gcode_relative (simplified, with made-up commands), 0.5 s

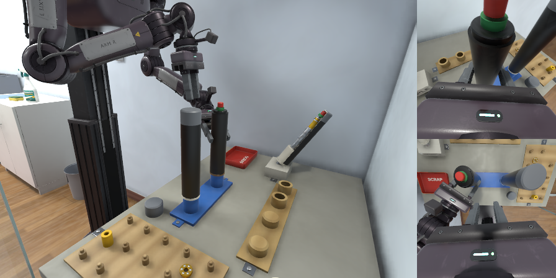R 387 -101 330, 16 -3 -99, -14 -99 0, 32. L 465 -59 189, 57 -66 -49, -76 -65 -1, 53. Base. Camera 617 -699 420, -27 90 -34, 96 29 3

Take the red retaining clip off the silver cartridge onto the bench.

T1 G91 G1 X71.6 Y40.1 Z-3.9 A1.3 B8.5 C-0.3 S31.9
T2 G91 G1 X0.3 Y0.8 Z-0.1 A0.0 B0.0 C0.0 S43.1
